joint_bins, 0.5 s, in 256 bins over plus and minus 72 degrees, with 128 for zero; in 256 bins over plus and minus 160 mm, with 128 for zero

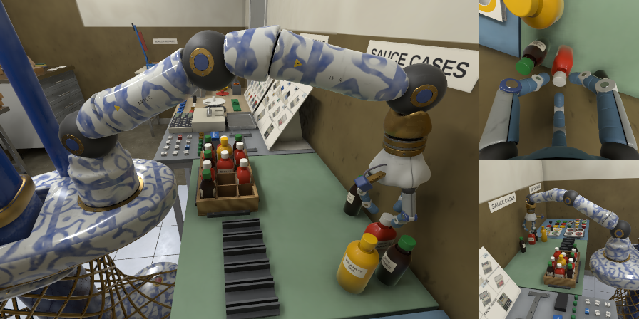R joints 33 56 -9 46 8 68 -99, 601 -395 134, 15 -12 -98, 50 86 -2, 36, tips 0 -26 146, 23 13 146, -22 13 147. Torso joints 528. Base. Camera 180 -561 465, 36 77 -53, 91 -42 0

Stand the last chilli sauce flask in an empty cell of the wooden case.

128 129 128 131 128 125 128 34 128 134 128 124 125 128 132 125 128 128 128 128 128
